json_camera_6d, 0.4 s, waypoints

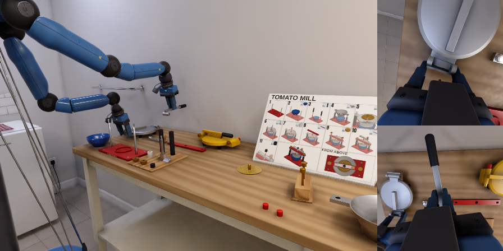R -90 -103 1482, 19 88 43, 84 8 -54, 14. L -370 48 1553, 22 88 42, 78 10 -62, 64. Base. Camera 403, -5 -97 -22
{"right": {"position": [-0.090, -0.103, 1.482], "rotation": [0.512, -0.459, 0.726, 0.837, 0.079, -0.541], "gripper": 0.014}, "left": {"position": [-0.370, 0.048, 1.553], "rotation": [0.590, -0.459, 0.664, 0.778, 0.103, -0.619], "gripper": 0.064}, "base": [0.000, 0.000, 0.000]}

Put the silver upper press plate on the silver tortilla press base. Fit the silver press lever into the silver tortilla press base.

{"right": {"position": [-0.091, -0.105, 1.481], "rotation": [0.512, -0.462, 0.725, 0.837, 0.079, -0.541], "gripper": 0.000}, "left": {"position": [-0.373, 0.049, 1.551], "rotation": [0.583, -0.453, 0.674, 0.783, 0.095, -0.614], "gripper": 0.084}, "base": [0.000, 0.000, 0.000]}
